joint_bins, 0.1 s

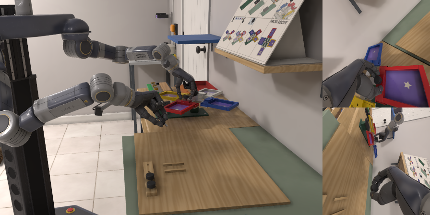R joints 18 57 -51 72 77 -55 -85, 630 34 157, 64 28 -72, -21 96 19, 18, tips 15 30 124, 24 62 126, 7 63 125, -10 43 56, -22 42 51. L joints 86 76 -84 95 54 -67 40, 483 484 110, 0 -1 -100, -88 -48 1, 30, tips 15 -24 124, 24 -69 126, 6 -69 126, -10 -41 65, -22 -40 57. Torso joints 536. Base. Camera 1159 -792 517, -51 80 -31, 85 53 -2

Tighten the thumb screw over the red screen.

128 128 128 128 128 128 128 10 128 128 128 128 128 128 128 128 128 128 128 128 128 128 128 115 129 127 125 114 102 173 79 128 128 128 128 128 128 128 128 128 128 128 128 127 128 129 128 128 128 128
